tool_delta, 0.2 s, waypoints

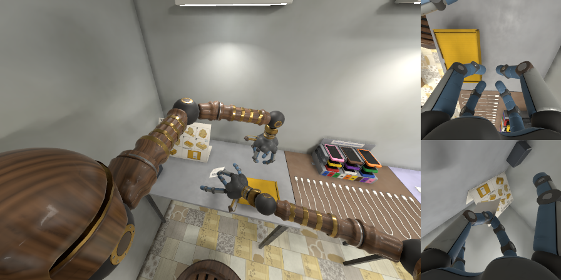R 51 673 444, -60 37 71, -21 -93 30, 0, tips 0 -8 178, 120 0 175, 0 8 179, -120 0 175. L 304 657 556, 0 100 0, -58 0 82, 40, tips 0 30 179, 29 0 179, 0 -30 179, -29 0 179. Base. Head 25 42. Camera 1694, 0 67 74, 100 0 0

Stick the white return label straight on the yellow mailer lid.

R466484461501502500501t500504497i500500500m499493496r501500501 L500500500500500500499t500500500i500500500m500500500r500500500 B500500500
